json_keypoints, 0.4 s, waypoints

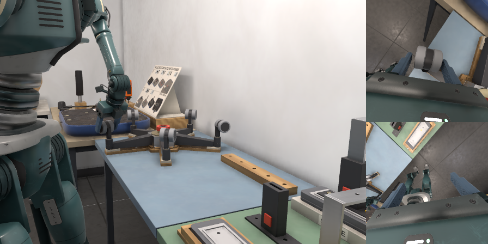R 359 -212 561, 0 0 -100, 0 -100 0, 110. L 30 497 104, -39 29 -88, 59 81 0, 70. Base. Camera 500 -742 391, -13 97 -20, 99 13 1
{"right": {"points": [358.6, -212.1, 680.6, 358.5, -147.1, 560.6, 358.6, -277.1, 560.7]}, "left": {"points": [76.3, 462.1, 209.5, 56.6, 533.2, 104.6, 3.1, 460.3, 104.2]}, "base": [0.0, 0.0, 0.000]}

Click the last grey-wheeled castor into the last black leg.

{"right": {"points": [358.4, -212.4, 680.5, 358.4, -147.4, 560.5, 358.5, -277.4, 560.5]}, "left": {"points": [94.7, 448.6, 283.0, 75.2, 519.6, 178.0, 21.7, 446.8, 177.5]}, "base": [-0.1, -0.2, 0.000]}
